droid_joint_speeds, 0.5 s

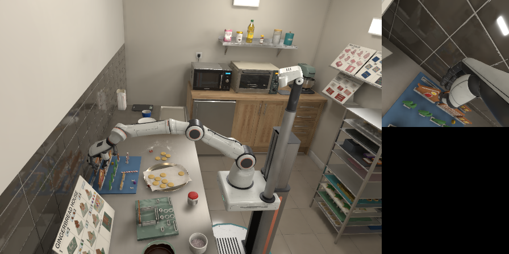R joints 4 55 45 -22 47 -14, 925 -86 150, 3 -19 -98, 100 -1 4, 20, tips 21 46 177, 33 88 178, 9 87 178, -14 57 94, -30 55 84. Torso joints 581. Base. Camera 566 1207 1100, -12 -88 -46, -99 10 6

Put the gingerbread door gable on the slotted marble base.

[-0.01, 0.04, 0.15, -0.01, -0.25, 0.15, 0.85, 0.000, 0.000, 0.000, 0.000, 0.000, 0.000, 0.000, 0.000, 0.000, 0.000, 0.000, 0.000, 0.000, 0.000, 0.000, 0.000, 0.000, 0.000, 0.000]
